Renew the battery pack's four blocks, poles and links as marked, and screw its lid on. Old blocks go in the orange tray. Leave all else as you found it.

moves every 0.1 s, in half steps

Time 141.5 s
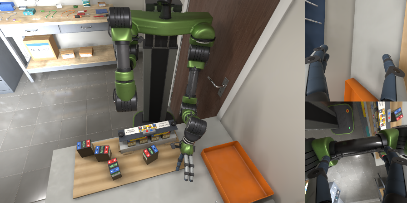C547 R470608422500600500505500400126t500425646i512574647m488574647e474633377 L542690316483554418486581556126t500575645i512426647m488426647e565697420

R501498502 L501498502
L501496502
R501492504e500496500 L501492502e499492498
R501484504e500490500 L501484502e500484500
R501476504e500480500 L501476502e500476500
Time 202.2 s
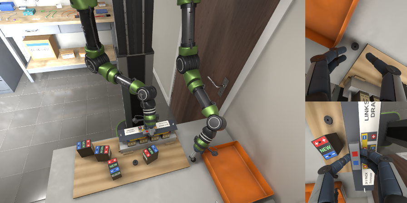C547 R501683368499600502473498596017t500482645i512516647m488516647e428620436 L567699344503600497418501443046t500532645i512469646m488469647e550615432

R499496502t500540473i500466481m500468482 L488448492496616491500
R499486502t500538475 L482454491497616489500
R499476502i500465481 L478460490495616486500
R498468501m500467481 L474462489494618484500
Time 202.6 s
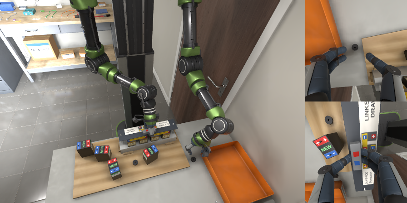C547 R501681368499600502473498596015t500484644i512516647m488516647e428620436 L564691341506599491401507512046t500532645i512469646m488469647e551612424

R498462501 L472466488492620483500
R498450501 L468470489491622481500
R494438500 L463472490489626478500
R468444489502506501500 L462474496492630477500
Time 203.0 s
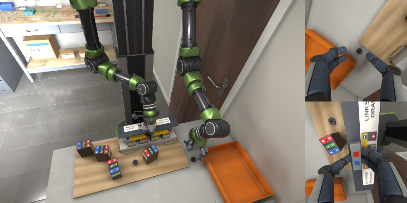C547 R501673367499600502473498596015t500484644i512516647m488516647e427620436 L559686339507598479438521576046t500532645i512469646m488469647e548610420

R436460476502514501500 L458476503494632476500
R400476462502526501500 L455476513498634477500
R376486454504534501500 L454476523502636476500
R361492447504542501500 L452476530507634475500
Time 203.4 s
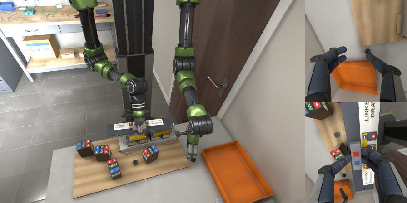C547 R486668361500600504486496599015t500484644i512516647m488516647e425620440 L551681340500596473518526595046t500532645i512469646m488469647e542612424

R356496444504546501500 L453478537509632475500
R354500443504550501500t500536477 L453480543510628478500
R354502443506554502500 L451480549512624480500
R354506443506556500500 L452484555514618481500
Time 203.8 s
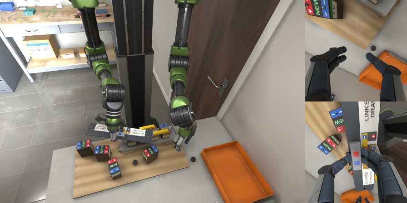C547 R460668351502600507516493598015t500484644i512516647m488516647e428620443 L542678347495598481584514552046t500532645i512469646m488469647e537616435

R354508441506556500500 L451486557513616483500
R354514441504558499500 L451490557512614487500
R354520441504558499500 L450494555511614491500
R356528444504558499500 L450498553508614492500
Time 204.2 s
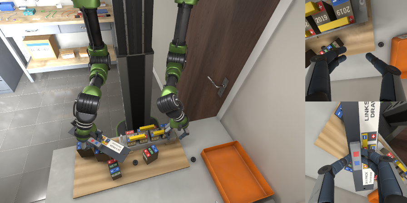C547 R433670340507599510549488586015t500484644i512516647m488516647e432620436 L533676357495600493598504483046t500532645i512469646m488469647e536619449

R358536444504558499500 L449500550508614494500
R361548447504556499500 L448502548505614495500
R365560448504556499500 L448504546505610495500
R374576451502554499500 L453508543505600497500
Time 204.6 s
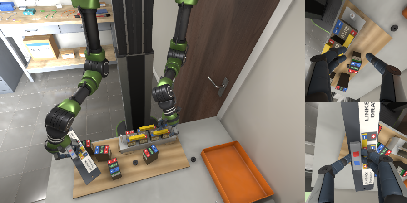C547 R408679330512599510576484563015t500484644i512516647m488516647e431620421 L523676366497600501563503423046t500532645i512469646m488469647e539620461

R388592455502550499500i500465480m500466480 L460514539504584499500
R408610464502546499500 L474520526504554501500
R429622472501542498500 L487526517502528501500
R455618483501534498500 L495520509
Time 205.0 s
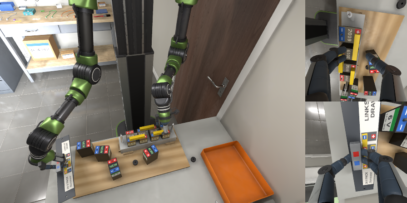C547 R391698323517598508591481538015t500484644i512516647m488516647e423616404 L518679371499600505528505404046t500532645i512469646m488469647e541620467

R475604491500526500500
R492578498
R499552502498506499500
R501530502
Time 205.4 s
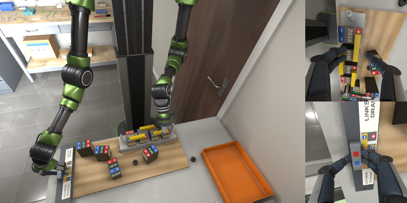C547 R387714321519598506594481527015t500484644i512516647m488516647e418611393 L517681371499600505527505404046t500532645i512469646m488469647e541620467

R501518504
R501508502
hold
hold
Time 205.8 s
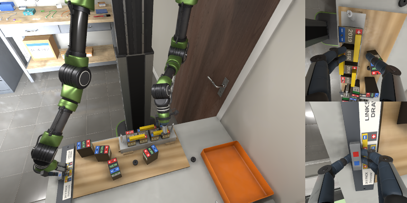C547 R387717321519598505594480527015t500484644i512516646m488516646e417609390 L517681371499600505528505404046t500532645i512469646m488469647e541620467

hold
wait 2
R503500505t500536478m500466480 L504500501
hold
hold
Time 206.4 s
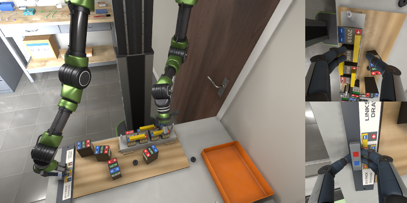C547 R387717321519598505594480527015t500484644i512516646m488516646e417609390 L518681371498600505528505404046t500532645i512469646m488469647e541620467

hold
Rt500528485i500472486m500473486 L501504502t500496500i500504500m500504500
Rt500510496i500490496m500490496 L501510502t500495500i500505500m500505500
R503498503t500499500i500501500m500501500 L503518503t500495500m500505500
R501496502t500499500i500502500m500502500 L503522503500502500500t500495500i500505500m500505500
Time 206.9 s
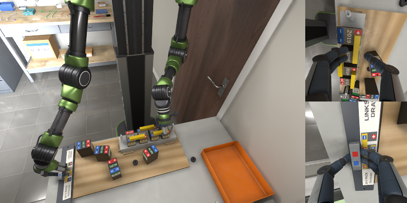C547 R387717321519598505594480527019t500481644i512517647m488517647e417609390 L518683371499600505527505404037t500527645i512473646m488473647e541620467

R501494502t500498500i500504500m500504500 L503524503t500495500i500505500m500505500
R501490502t500497500i500504500m500504500 L503524503t500495500i500505500m500505500
R501474502t500489500i500512500m500511500 L503520503t500495500i500505500m500505500
R503452503499496502500t500489501i500510500 L501516504t500495500i500505500m500505500
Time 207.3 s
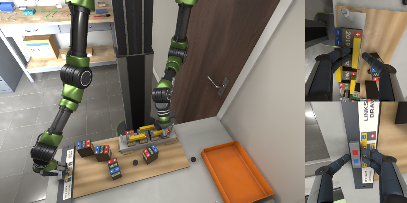C547 R387714321519598505594480527033t500475645i512524647m488524647e418610392 L518687371499600505527505404025t500522645i512479646m488479647e541620467

R512424508499486502500t500493501 L501510502t500495500i500505500m500505500
R524400511499474502500 L501506502t500495500i500505500m500505500
R550386522499462504500 L501504502t500495500i500505500m500505500
R576382531499452504500 Lt500495500i500505500m500505500
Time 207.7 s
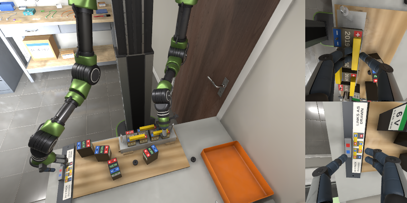C547 R393697323515599507589483543042t500470646i512529647m488529647e424616405 L518689371499600505527505404015t500516645i512484647m488484647e541620467

R604394545497446503500 Lt500495500i500502500m500501500
R621412550497440503500 Lt500493497i500505498m500506498
R634432555497436503500 L501498502t500478488i500518492m500518492
R642448557497434503500 Lt500466476i500529484m500530484
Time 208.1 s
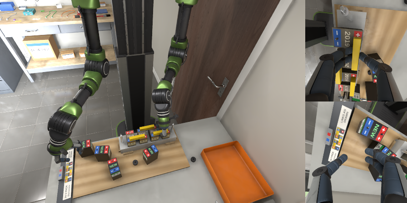C547 R414681332509599510567487573042t500470646i512529647m488529647e431620423 L518689371499600505527505404010t500513645i512486646m488486646e540620467

R645462560496432501500 L501496502t500463473i500532482m500533482
R647472563496432501500 L501494502i500532482
R647480563496432501500 L501488504m500533482
R648486565496434501500 L501482504
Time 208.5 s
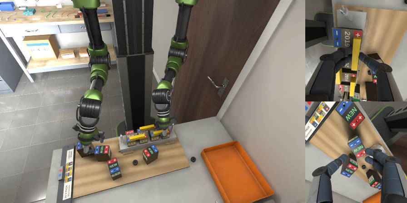C547 R440677343502599510532490594042t500470646i512529647m488529647e432620438 L518689371499600505527505404009t500512644i512486646m488486646e540620467

R649492563494434498500 L501476502m500532482
R649496563494436498500 L501474502
R649502563496442499500 L502468499
R643504560497446497500 L507458489
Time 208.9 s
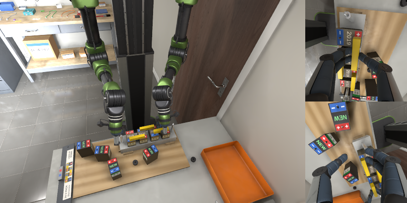C547 R467676354498600507494493600042t500470646i512529647m488529647e427619444 L519683371499600505527505404009t500511643i512486646m488486646e541620467

R628510554497456497500 L525464468
R608514546497464497500 L544478444t500465476m500533481
R575522531499478498500 L562512426
R543528518501488496500 L566544418
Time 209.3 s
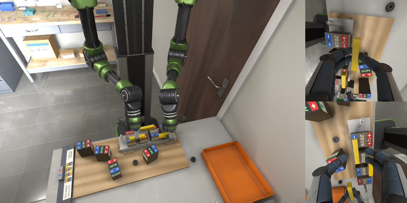C547 R484679361498600505474495597042t500470646i512529647m488529647e424620442 L527682360498600505527506404009t500512643i512486646m488486646e539620461

R518522509 L558582431
R507510504501498498500 L543608448
L526618472
R499500504 L514612487
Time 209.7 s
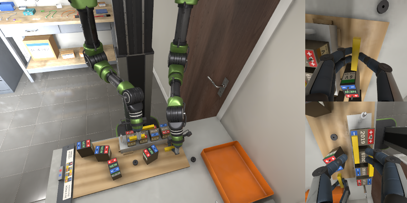C547 R485681362499600505473495596042t500470646i512529647m488529647e425620441 L535701351498600506527506404009t500512643i512486646m488486646e538620449

L505590497
L500568500
L499544502
L499528502
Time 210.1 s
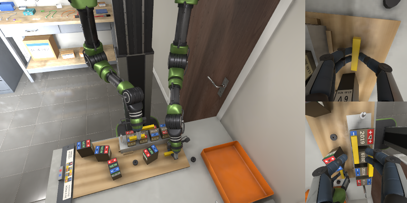C547 R485681362499600505473495596042t500470646i512529647m488529647e425620441 L535713351499600505527505404009t500512643i512486646m488486646e537618443

L499518502
L499514502
L499508502
hold
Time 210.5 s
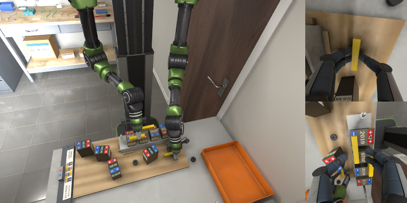C547 R485681362499600505473495596042t500470646i512529647m488529647e425620441 L535715351499600505527505404009t500512643i512486646m488486646e537618441

hold
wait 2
R499506502t500504500i500496500m500496500 Lt500473484i500526487m500526487
R499514502t500505500i500495500m500495500 Lt500490496i500509497m500510497
R499522502t500505500i500495500m500495500 Lt500501500i500499500m500499500
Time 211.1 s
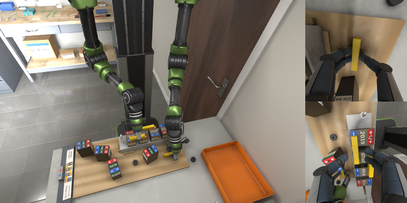C547 R485682362499600505473495596037t500473646i512527647m488527647e425620441 L535715351499600505527505404010t500512644i512486646m488486646e537618441

R499526502t500505500i500495500m500495500 Lt500502500i500498500m500498500
R498528501t500505500i500495500m500495500 Lt500502500i500497500m500497500
R499524502t500505500i500495500m500495500 Lt500503500i500496500m500496500
R499518502t500505500i500495500m500495500 Lt500512501i500489500m500489500
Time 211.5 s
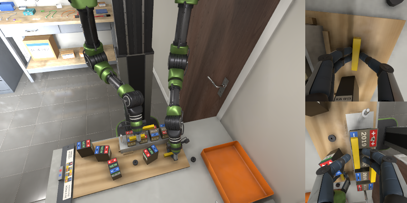C547 R485687362499600505473495596025t500479646i512521647m488521647e425620441 L535715351499600505527505404016t500516644i512482646m488482647e537618441

R499512502t500505500i500495500m500495500 Lt500513501
R499508502t500505500i500495500m500495500 Lt500510501i500493500
Rt500505500i500495500m500495500
Rt500505500i500495500m500495500 L499498502
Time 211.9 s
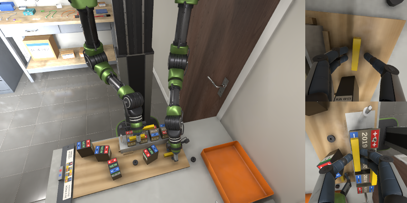C547 R485689362499600505473495596015t500484646i512516647m488516647e425620441 L535715351499600505527505404037t500528645i512473646m488473647e537618441

Rt500501500i500498500m500499500 L499496502
R499498502t500515493i500488495m500488495
Rt500530482i500476488m500476488 L499496502
R499498502t500539471i500468481m500467481 L499494502
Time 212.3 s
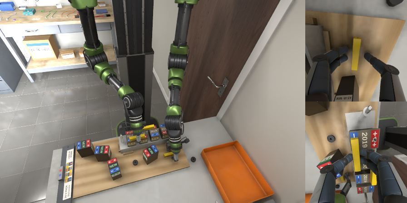C547 R485689362499600505473495596010t500487645i512514646m488514646e425620441 L535715351499600505527505404038t500528645i512473646m488473647e537618442

R499494502 L499490502
R499488504t500537474i500468482 L499474502
R499480504 L499452504
R499474504 L494420507
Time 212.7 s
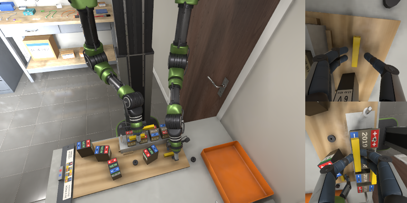C547 R485687362499600505473495596009t500488644i512514646m488514646e425620441 L535711351499600505527505404038t500528645i512473646m488473647e537619444

R499476502 L489396511
R491468494 L473374522
R480460482500504500500 L455370535
R453464458500508500500 L429382555
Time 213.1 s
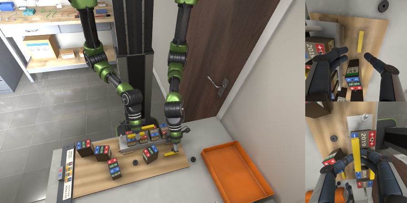C547 R484682360499600505474495596009t500488644i512514646m488514646e425620441 L531690354499600504527505404038t500528645i512473646m488473647e538620453

R429476435499514502500 L406404570
R405488414498520501500 L390436584
R392494402498526499500 L383464588
R384496394500528500500 L390490584
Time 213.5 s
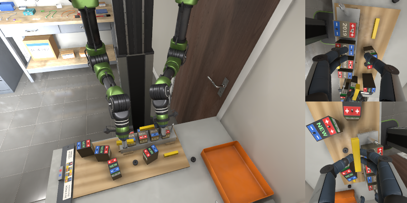C547 R469679346500600505485495599009t500488644i512514646m488514646e429620439 L513676368499600504527504404038t500528645i512473646m488473647e539620463

R382500393499530502500 L403506573
R384508394499530502500 L434522552
R389520397498532501500 L462530531
R400554410499530502500t500535475i500467481m500467481 L484524514
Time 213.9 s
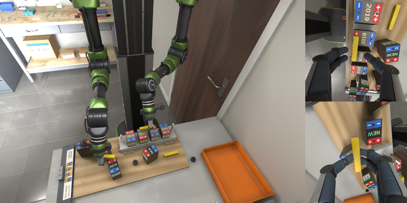C547 R448681327501600505504494600009t500488644i512514646m488514646e434620426 L499679377499600505527505404038t500528645i512473646m488473647e541620465

R418588428499530502500
R445618452499526502500
R468626473498522501500 L501500502
R487614488498516501500 L501500502
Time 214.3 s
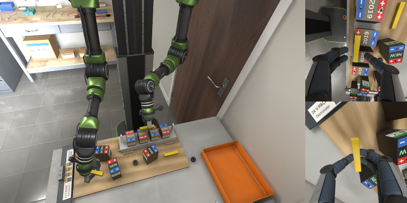C547 R436699316502600506520494598009t500488644i512514646m488514646e434618413 L498681378499600505527505404038t500528645i512473646m488473647e541620465

R497590497498510501500
R501562502
R503538503
R501524502
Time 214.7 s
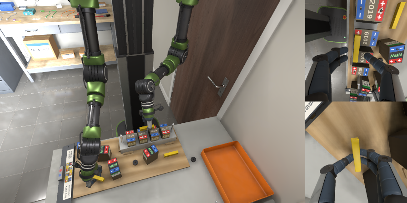C547 R435713315501600505525495597009t500488644i512514646m488514646e434617406 L498681378499600505527505404038t500528645i512473646m488473647e541620465

R501516502
hold
hold
hold
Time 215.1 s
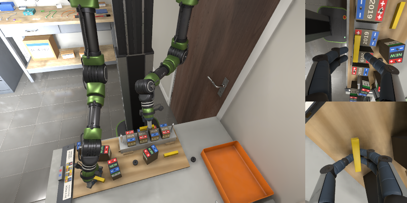C547 R435715315501600505525495597009t500488644i512514646m488514646e434617405 L498681378499600505527505404038t500528645i512473646m488473647e541620465

Rt500535477
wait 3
Rt500519490i500482492m500482492 L501506502t500495500i500504500m500505500
R499496502t500500499i500499500m500499500 L501514502
Rt500499500i500501500m500501500 L501524504t500495500i500504500m500505500
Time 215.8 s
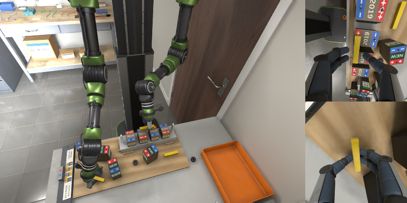C547 R435715315501600505525495597012t500486644i512515646m488515647e434617405 L498683378499600505527505404031t500524645i512476646m488476647e541620465

R499494502t500498500i500503500m500503500 L501528504t500495500i500504500m500505500
Rt500498500i500504500m500504500 L499528502t500495500i500504500m500505500
R501492502t500492501i500508500m500508500 L499524502t500495500i500504500m500505500
R501474502t500482501i500516500m500516500 L499518502t500495500i500504500m500505500
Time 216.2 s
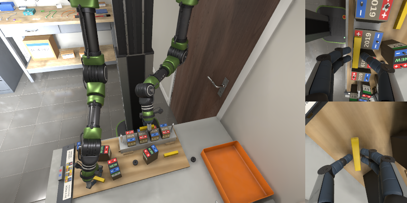C547 R435714315501600505525495597023t500481645i512521647m488521647e434617406 L498688378499600505527505404020t500519645i512480646m488482647e541620465

R501450502t500476501i500522500m500522500 L501512502498500499500t500495500i500504500m500505500
R500418500t500472501i500526500m500526500 L501506502t500495500i500504500m500505500
R500398500500506500500t500473500i500526500m500526500 L501504502t500495500i500504500m500505500
R502402501500530500500 Lt500501500i500504500m500501500
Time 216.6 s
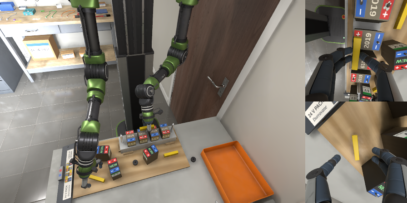C547 R435699315501600504527495596084t500449646i512550647m488550647e434618412 L498689378499600504527504404013t500515646i512484646m488485647e541620465

R504424501501560498500 L501500502i500504500
R506446500501590498500 L501498502t500491496i500505498m500508497
R507462496501608496500 L501496502t500474487i500516493m500520492
R510470494501618496500i500501500 L499490502t500462475i500527485m500530484
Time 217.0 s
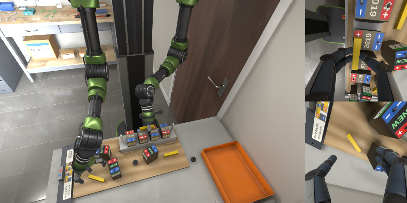C547 R436690315506600503574493567096t500443645i512556647m488556647e435618410 L498689378499600504527505404010t500514645i512486646m488487647e541620465

R511474497500620494500 L499484502t500460471i500530483m500533481
R513476497498622491500 L499476502t500461472
R513478497496622491500 L501474504t500463474i500531483
R514482495495622488500 L503464505
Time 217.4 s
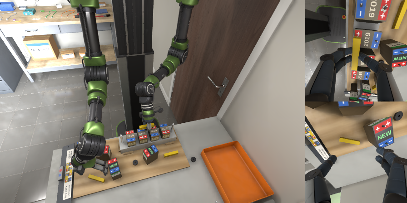C547 R439686313511599495599489498096t500443645i512556647m488556647e437615402 L498685378499600504527505404009t500512644i512486646m488486647e541620465

R516486494495620488500 L509454505500498500500
R516490494494622486500 L537444508500496500500
R518490495494624486500 L570446517500494500500
R519490499494626486500 L607460527500492500500
